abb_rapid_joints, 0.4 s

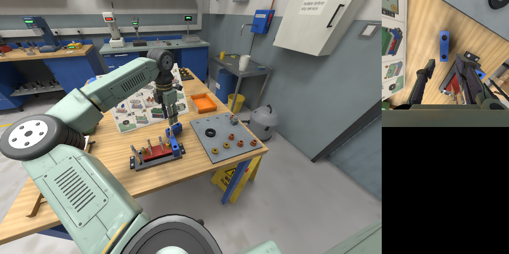R joints -41 106 75 98 72 102 4, 710 -87 124, 0 -1 -100, -90 -43 1, 46. Torso joints 620. Base. Camera 235 -27 496, 69 -24 -68, -33 -94 0
MoveAbsJ [-41.3,105.7,75.2,97.5,71.8,101.8,4.1], vmax, fine, tool0;
g_MoveTo 45.7;
Set_torso [620.2];
Set_base [0.0,0.0,0.0];

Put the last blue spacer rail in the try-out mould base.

MoveAbsJ [-42.3,104.5,79.1,100.3,73.7,97.2,5.3], vmax, fine, tool0;
Set_torso [619.0];
